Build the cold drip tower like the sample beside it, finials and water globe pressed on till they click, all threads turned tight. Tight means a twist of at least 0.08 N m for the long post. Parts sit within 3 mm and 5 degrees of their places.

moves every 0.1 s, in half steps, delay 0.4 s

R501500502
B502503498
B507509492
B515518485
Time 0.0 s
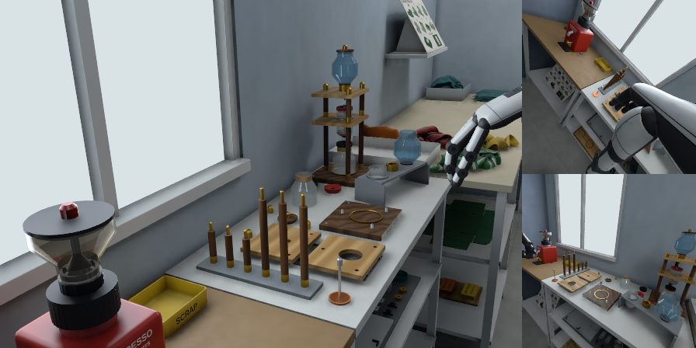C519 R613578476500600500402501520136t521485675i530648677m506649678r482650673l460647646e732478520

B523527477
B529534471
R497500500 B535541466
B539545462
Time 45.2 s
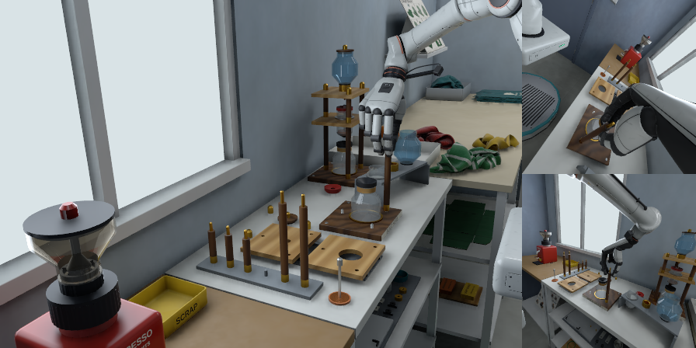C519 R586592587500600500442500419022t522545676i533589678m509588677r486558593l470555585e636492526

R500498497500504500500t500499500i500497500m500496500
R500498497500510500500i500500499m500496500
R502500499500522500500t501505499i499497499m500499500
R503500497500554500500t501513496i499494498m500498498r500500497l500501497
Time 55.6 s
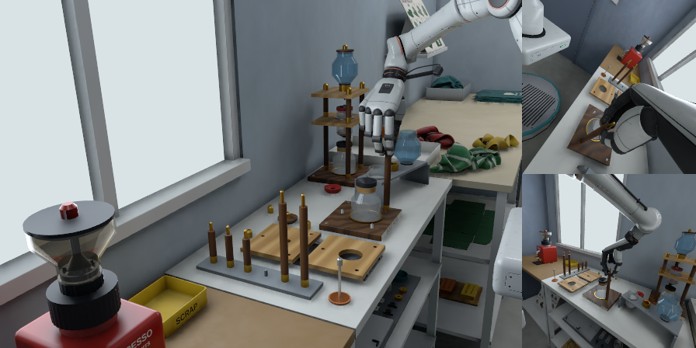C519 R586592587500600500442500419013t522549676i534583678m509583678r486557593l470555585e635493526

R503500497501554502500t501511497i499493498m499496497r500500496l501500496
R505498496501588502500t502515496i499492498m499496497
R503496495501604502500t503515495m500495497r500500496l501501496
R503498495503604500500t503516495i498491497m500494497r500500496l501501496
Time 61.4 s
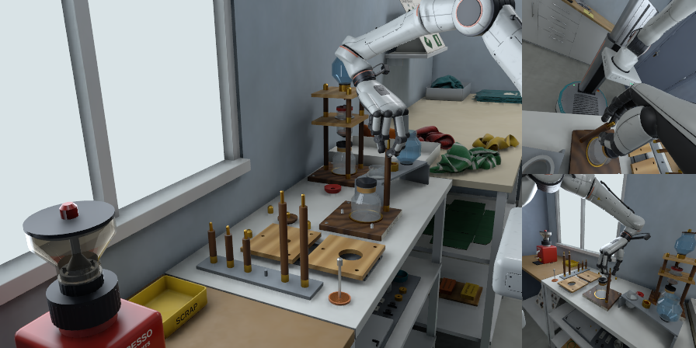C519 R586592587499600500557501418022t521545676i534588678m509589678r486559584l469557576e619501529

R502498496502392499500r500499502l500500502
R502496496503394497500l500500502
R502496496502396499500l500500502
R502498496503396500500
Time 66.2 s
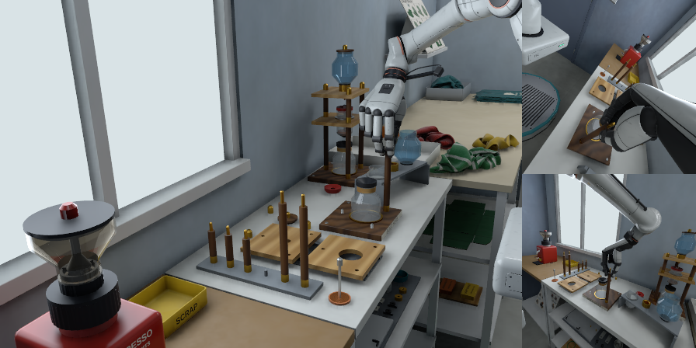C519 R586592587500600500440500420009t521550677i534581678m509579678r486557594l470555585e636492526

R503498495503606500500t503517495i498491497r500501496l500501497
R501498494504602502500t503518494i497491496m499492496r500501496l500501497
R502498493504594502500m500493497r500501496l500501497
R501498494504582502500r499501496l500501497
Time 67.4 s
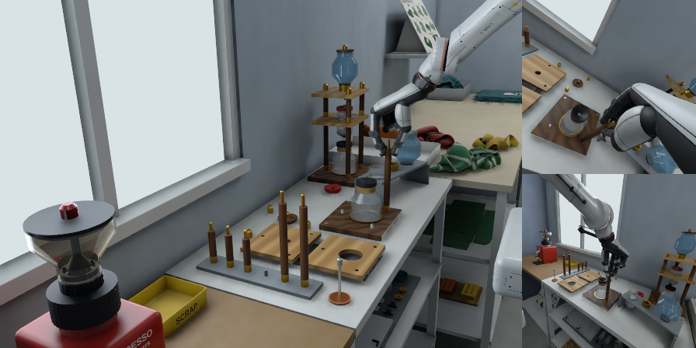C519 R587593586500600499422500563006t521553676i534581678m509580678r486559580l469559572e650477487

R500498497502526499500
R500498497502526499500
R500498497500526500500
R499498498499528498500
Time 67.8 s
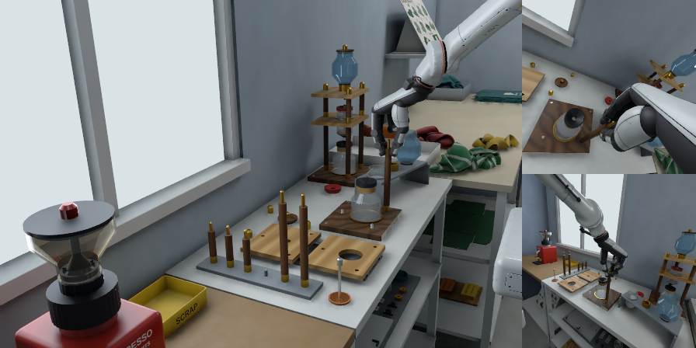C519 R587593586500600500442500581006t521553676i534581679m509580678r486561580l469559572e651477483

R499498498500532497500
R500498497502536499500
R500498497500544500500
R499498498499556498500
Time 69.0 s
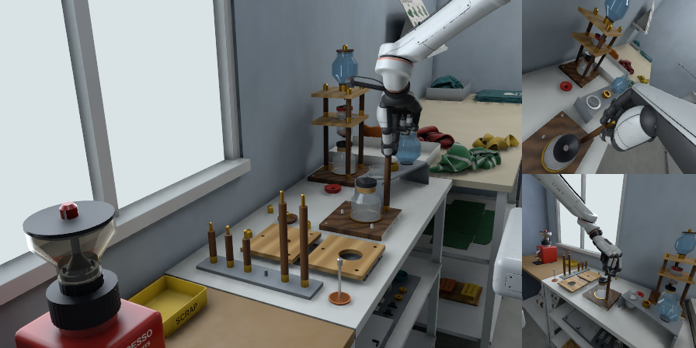C519 R586593586499600500537500593006t522553676i534581679m509580678r486561580l469559572e641478491

R500498500497606500500
R501498502497606500500
R501498502496604501500
R501498502497602503500
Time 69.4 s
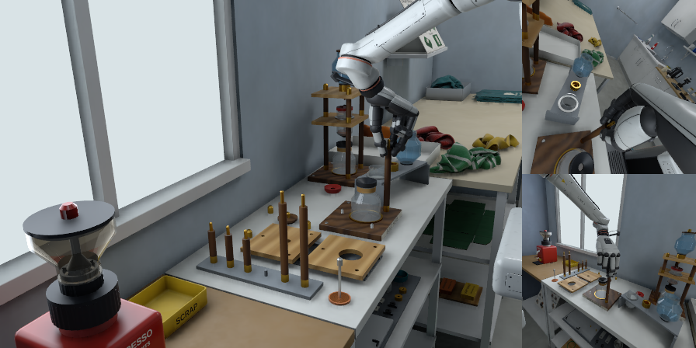C519 R586593586499600501591501541006t521552676i534581679m509579678r486561580l469559572e625486505

R503498500498604501500
R503498500500606503500
R503496500500604503500
R503496497498576504500
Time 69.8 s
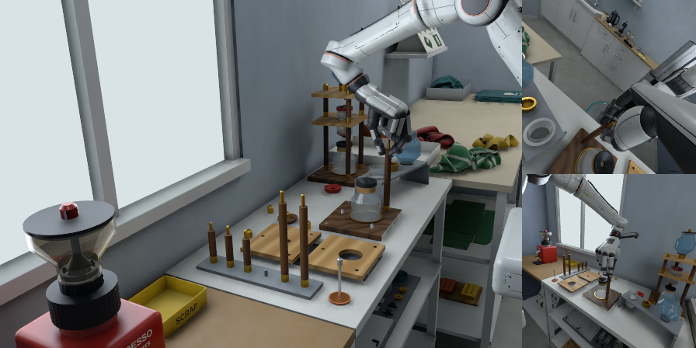C519 R585593587500600501589500454006t521552676i534580679m509579678r486561580l469559572e617497522

R502496499498534504500
hold
hold
Rt503514496i498491497m500495498
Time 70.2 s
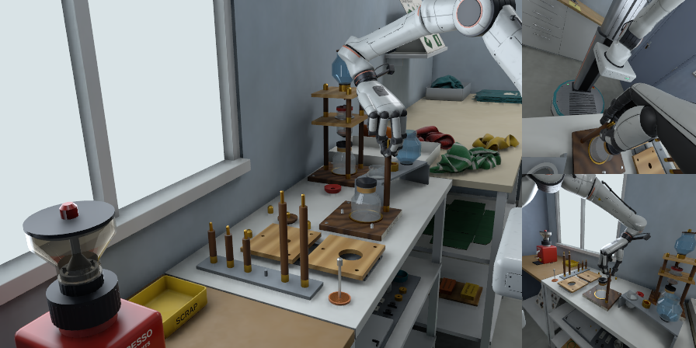C519 R586593587501600501529500404006t521552676i534580679m509579678r486561580l469559572e622502531

Rt501506498i499496498m500498499
R502496496500502500500t499500500i499500500m500500499
Rt500499500i500501500m500501500
R500496497500498500500t500499500i500502500m500502500
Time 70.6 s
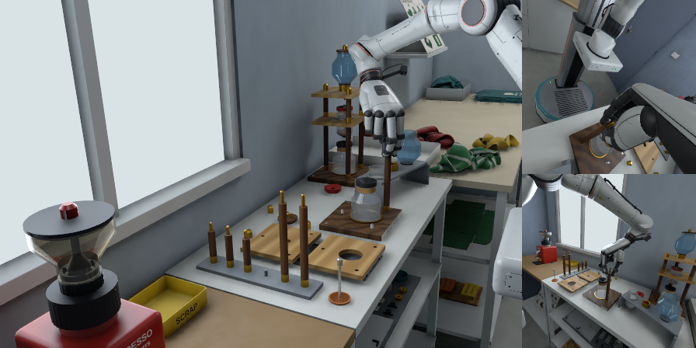C519 R586593587500600500514500401006t521552677i534580679m509579678r486561580l469559572e624501532

R502498499501490502500t500499500i500502500m500502500
R502500499500476500500t500498500i500503500m500503500
R500498497502444499500t500494499i499507499m500508500r500500504l500499502
R497500497502410499500i500505499r500499506l501497507
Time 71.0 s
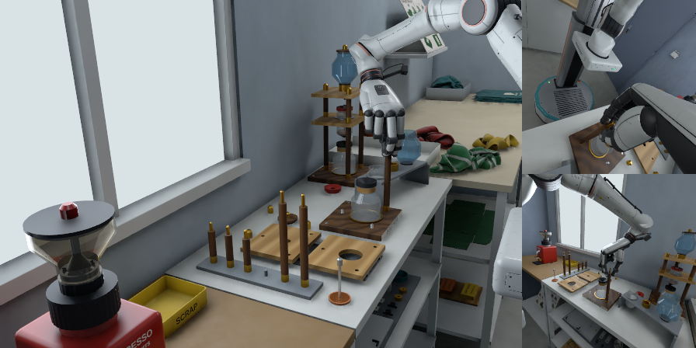C519 R586592587500600500513500401010t521550677i534582679m509580678r486561580l469559572e624501532

R498498494502398499500t500497500m500504500r500495507l501498505
R499498496500394497500r500497508l501498508
R502498496500396497500i500499500r500500505
R502498496500396497500r500501505l501499506
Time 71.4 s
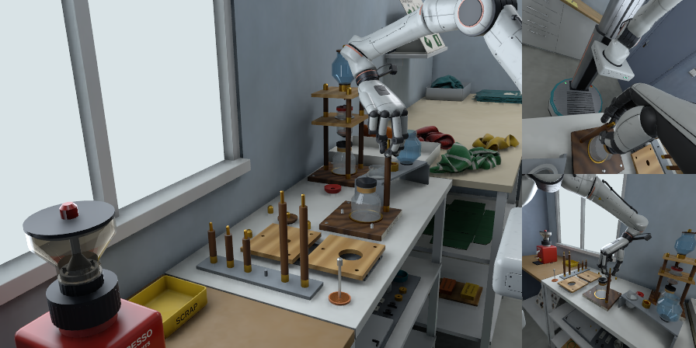C519 R586593587499600500535500406016t521547677i534586678m509585678r486561580l469559572e621501531

R502498496502396496500r500500503l501500503
R501498494503394497500
R502496496502396499500r500499501
R502496496502394499500
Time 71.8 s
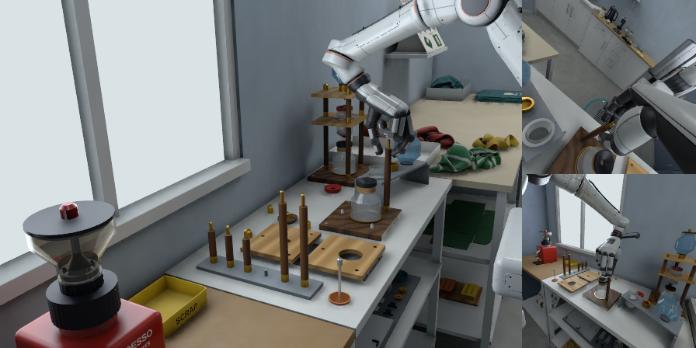C519 R586593587499600499595501468023t521544677i534588678m509589678r486558591l469556582e618496521

R503498497503396500500
R503498497503402500500
R505498496501404502500
R503498495501402502500
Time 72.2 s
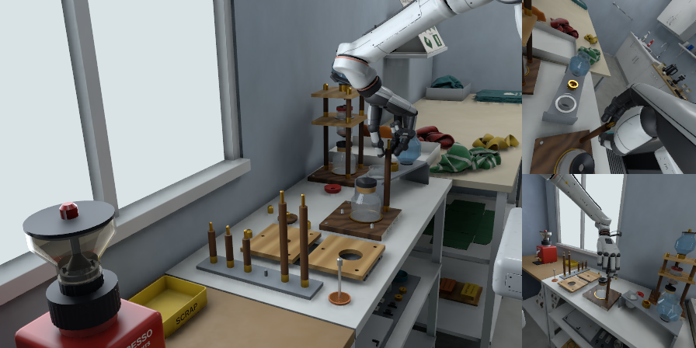C519 R586593586500600499588500547023t521544677i534588678m509589678r486557593l470556584e625485505

R505496496501412502500
R503498497501428502500
R502498499503442503500
R502498499503452503500
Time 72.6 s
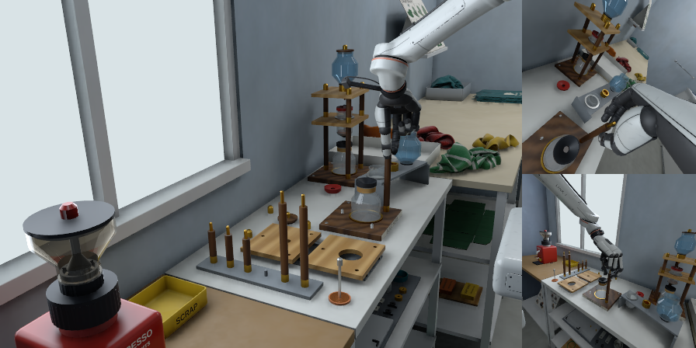C519 R586593586501600499532501595022t521544677i534588678m509589678r486557594l470556584e641478491

R503496500501460502500
R503498500501468502500
R501498502500472503500
R503498500500472503500
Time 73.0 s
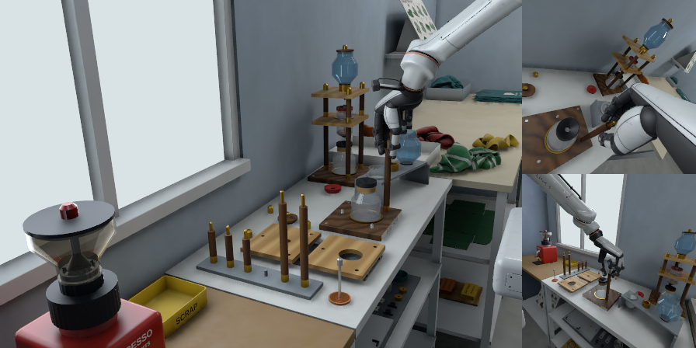C519 R586593586501600499484501599022t521544677i534588678m509589678r486557594l470556584e650477483

R501498502500472500500
R501498502500474500500
R500500500498474501500
R503500500500472503500
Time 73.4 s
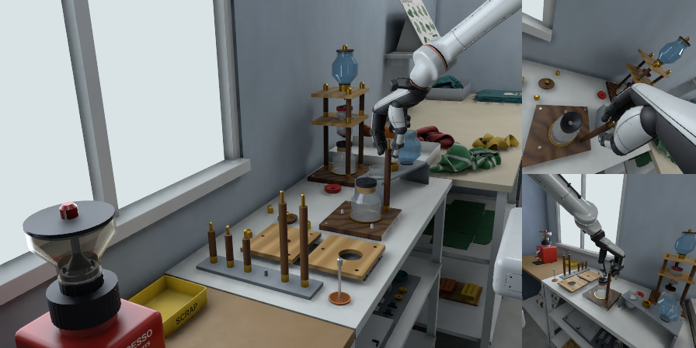C519 R587593586501600500456500590022t521544677i534588678m509589678r486557594l470556584e652476482

R503500500501468502500
R502500499500464500500
R500500500500460500500
R501498502498454501500
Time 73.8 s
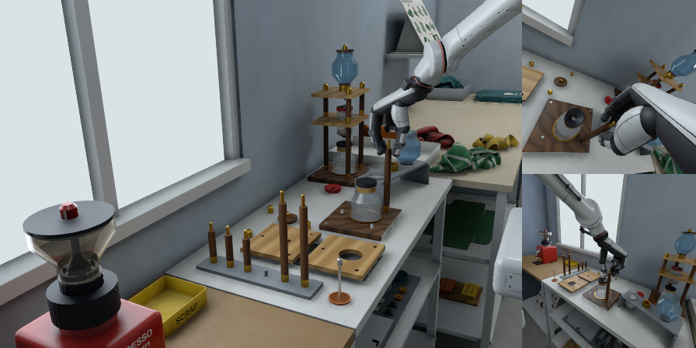C519 R587593586501600500438501579022t521544677i534588678m509589678r486557594l470556584e651477483

R501498502498446501500
R501500502500440500500
R503502500499428498500
R503500500497416500500
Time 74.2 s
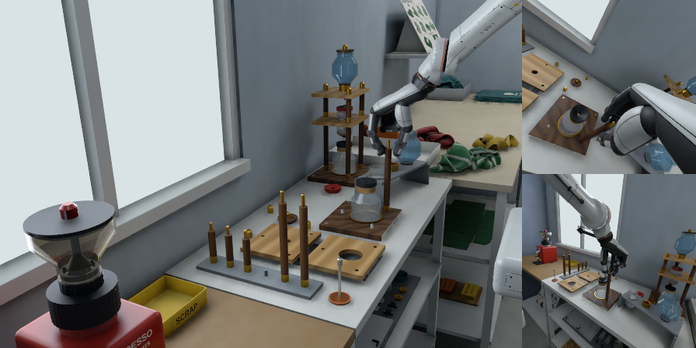C519 R587593586501600501421500561022t521544677i534588678m509589678r486557594l470556584e650477487

R501500502497406500500
R501502502496400498500
R501502502497396497500
R501502502497396497500
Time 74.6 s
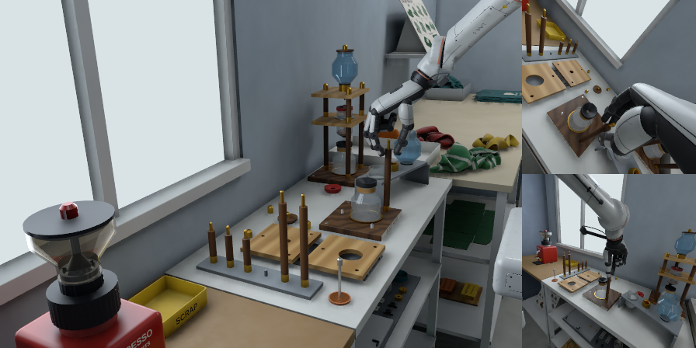C519 R587592586500600501401500511022t521544677i534588678m509589678r486557594l470556584e648479498

R500502500496416495500
R502502499496458495500
hold
R503500497
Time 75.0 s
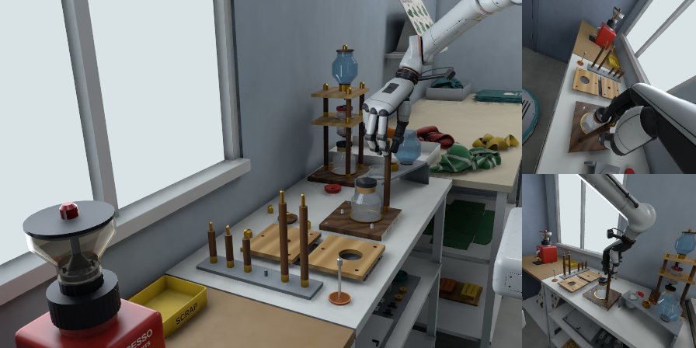C519 R586592587499600502421500439022t521544677i534588678m509589678r486557594l470556584e641486518

hold
hold
R503498497500498500500t500503500i500498500m500498500
Rt500506500i500496500m500496500
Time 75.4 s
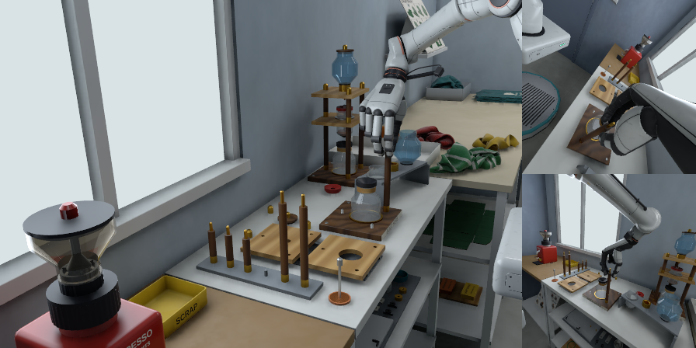C519 R586592587500600501442500419022t521544677i534588678m509589678r486557594l470556584e636492526

Ri500496500m500495500
R500498497500502500500t500505500i500495500m500495500
R500498497500504500500t500505500i500495500m500495500
R500498497500504500500t500500499i500495500m500495500
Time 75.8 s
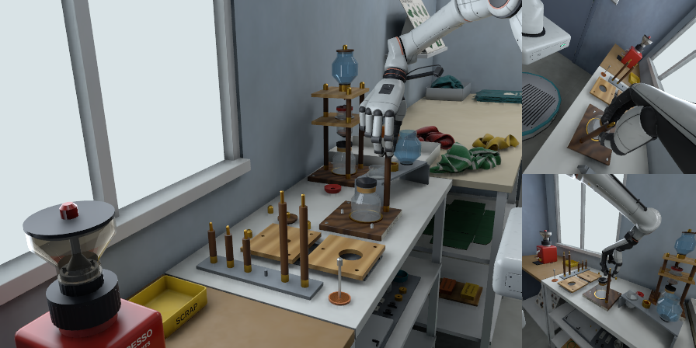C519 R586592587500600500442500418020t521546677i534587678m509588678r486557594l470556584e636493526

R502500499500510500500t500500499i499500500m500499500
R502500499500522500500t501512496i499496498m500497498r500500499l500500499
R503498497500554500500t502522493i498492497m500493496r500500496l500500496
R505498496501588502500t503528490i498487495m499489494l501500496
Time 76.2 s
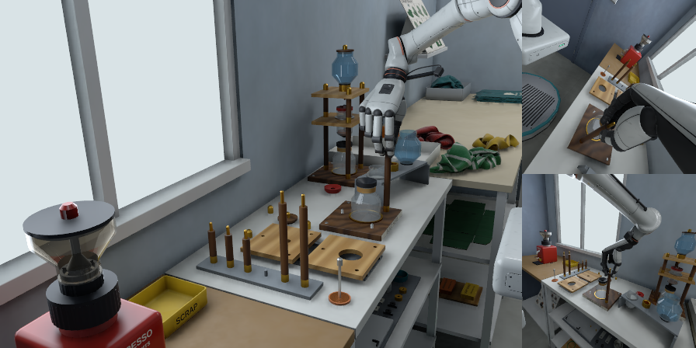C519 R586592587500600500441500419010t521550677i534582678m509582678r486557594l470556584e636492526

R503496495503602503500t504526491r500500496l501501496
R502496493503604503500r500500496l501501496
R501496494504598502500r500500496
R501496494503594500500m500491496r500501496l500501497
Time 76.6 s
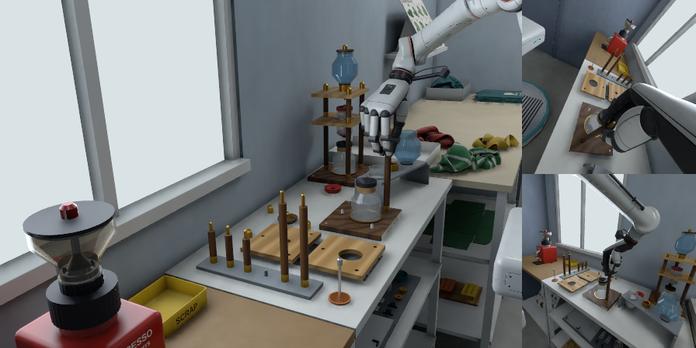C519 R586593587501600499419500441007t520552676i534581678m509580677r486557591l470556582e639490523

R498496494504582502500t506524491i496488495r500501496l500501497
R498496494504570502500
R499496496503558500500r499501496l500501497
R497496497503548500500
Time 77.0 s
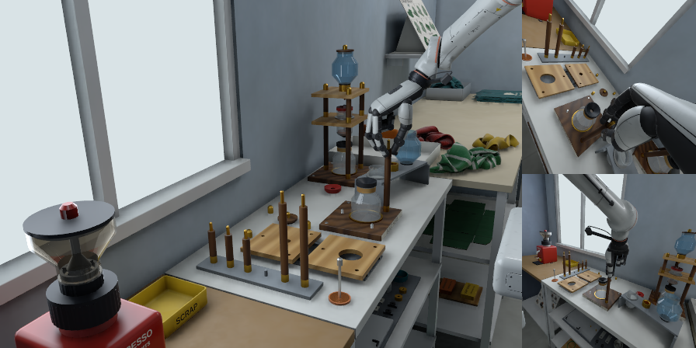C519 R587593587501600499400501505004t519554676i535580678m508579676r486557587l470557578e646480504

R497496497503542500500
R497496497502536499500t507523492i496486495r500502499l500501499
R497496497502534499500
R499496498502530499500
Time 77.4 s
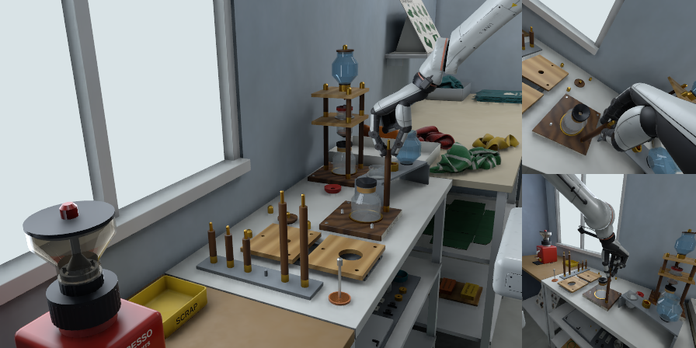C519 R587593586500600499421501561004t519554676i534581678m508579676r486558582l469558574e650477489

R499496498502526499500r499502499
R499496498502524499500
R499496498502524499500
R499496498502526499500
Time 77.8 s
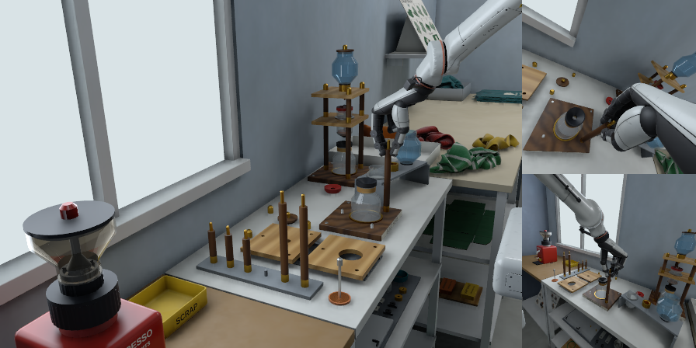C519 R587593586500600499438501579005t520554676i534582678m508579677r486560580l469560573e651477484

R499496498502528499500
R497496500500532500500
R497496500500538500500
R497496500502544499500
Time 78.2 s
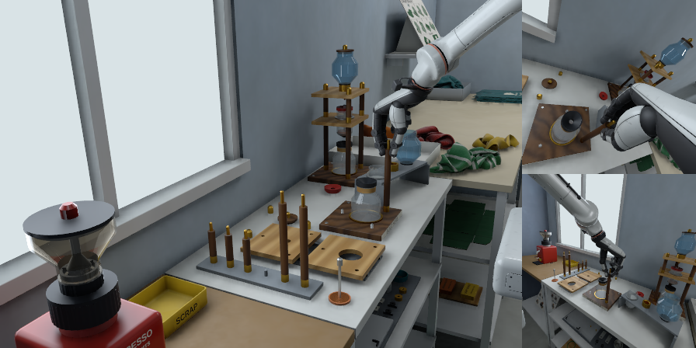C519 R587593586500600499458500591005t520555676i534582678m508580677r485561579l469560572e652476482

R497496500500556497500i497484494
R498496501500568497500
R498496501502582499500
R498496501502588499500
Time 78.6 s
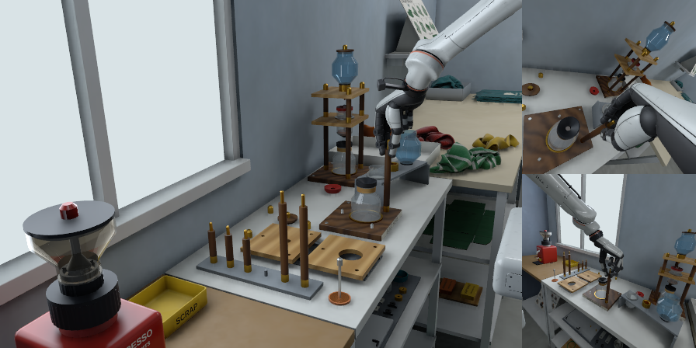C519 R587593586499600499484500599005t520555676i534582678m508580677r485561579l469560572e651476482

R497496503499596498500
R497496503497602497500
R500496503499608498500
R500496503499608498500
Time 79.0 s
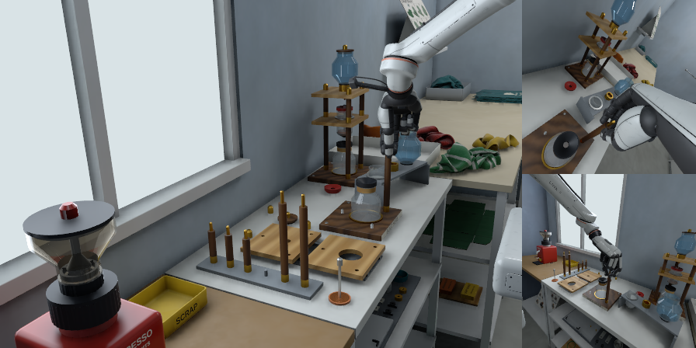C519 R586593586499600500538500592004t520554676i535581678m509579677r485561579l469560572e645477488

R501496502497606500500
R503496503497606500500
R503496503497604500500t508523491i495485494
R503496500498606501500
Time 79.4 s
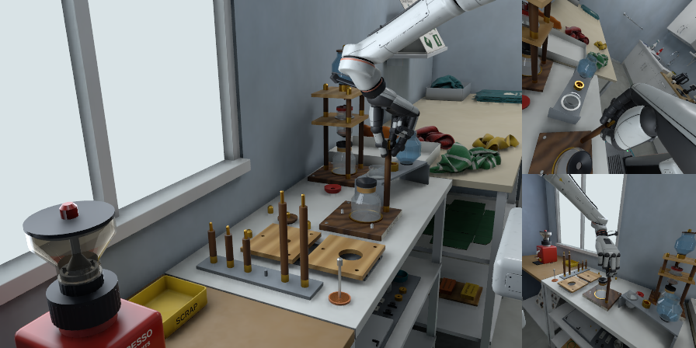C519 R586593586499600501592500539004t520554676i535581678m508579676r485561579l469560572e628483502

R503496500498584501500t512524492
R502496499498540501500
Rt516524492i497487495
hold
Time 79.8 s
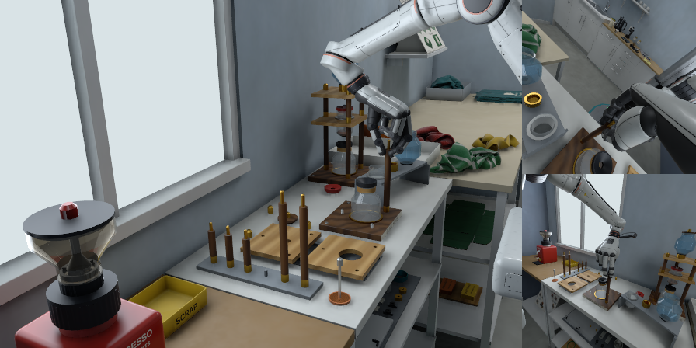C519 R585593587501600501592500461004t516554676i534579677m509580677r485561579l469560572e618495518

hold
Rt508512497i498493498m500494498
R502498496t499500500i499500500m500500501
Rt499499500i499501500m500501500
R502494496t499499500i499502500m500502500
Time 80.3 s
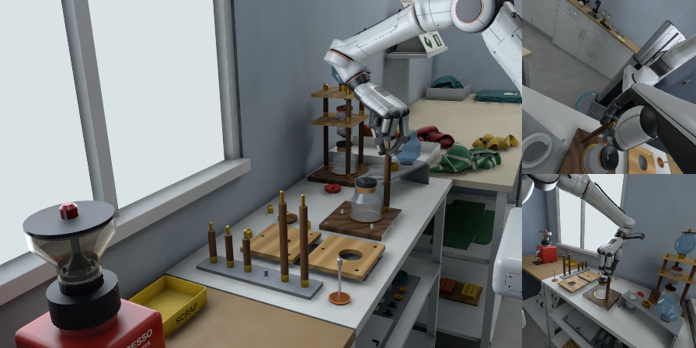C519 R585593587500600500578500438004t516554676i535579678m509581677r485561579l469560572e617499525

R500478497t500499499i500501499m500503499
R500456497t500498499i500502499m500503499
R502442499t503491499i500508499m500508500r500497504l501497503
R499438496500498500500t504486501i500514501m500514501r501496505l500498504
R484442477500482500500t505486501i500513501r500498509l501497508
R464444455500464500500t503492501r500499506l501499505
